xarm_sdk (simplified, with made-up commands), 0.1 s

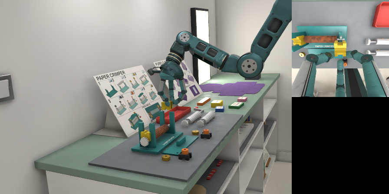R 523 -110 1015, 0 0 -100, -84 -55 0, 22, tips 0 -24 152, 20 12 153, -10 6 148. Base. Camera 561 1089 1277, 6 -98 -19, -100 -4 -7
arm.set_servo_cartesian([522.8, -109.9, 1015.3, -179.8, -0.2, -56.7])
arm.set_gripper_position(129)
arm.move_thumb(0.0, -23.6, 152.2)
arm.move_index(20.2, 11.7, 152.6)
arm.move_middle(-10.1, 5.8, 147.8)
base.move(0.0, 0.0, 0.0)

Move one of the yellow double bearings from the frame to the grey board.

arm.set_servo_cartesian([507.3, -95.3, 1024.4, -179.9, -0.1, -56.7])
arm.set_gripper_position(43)
arm.move_thumb(0.0, -14.3, 148.5)
arm.move_index(8.8, 5.0, 147.7)
arm.move_middle(-10.7, 6.6, 148.1)
